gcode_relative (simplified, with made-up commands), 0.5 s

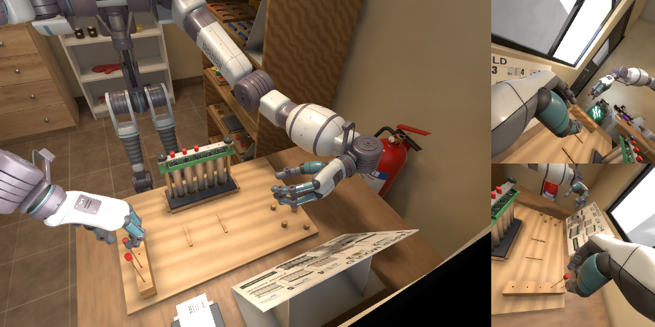R 755 -132 248, 0 0 -100, 39 92 0, 24, tips 21 36 153, 33 80 155, 9 80 155. L 771 276 275, -52 -78 -35, -80 59 -13, 42, tips 22 -27 153, 30 -89 155, 6 -89 154. Base. Camera 1145 -17 807, -63 32 -71, 41 91 4

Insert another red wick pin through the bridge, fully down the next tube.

T1 G91 G1 X-5.6 Y2.1 Z-20.2 A0.1 B-0.2 C0.3 S6.0
T1 M100 (thumb) 0.0 9.1 0.0
T1 M100 (index) 0.1 -12.0 0.1
T1 M100 (middle) 0.0 -10.2 0.1
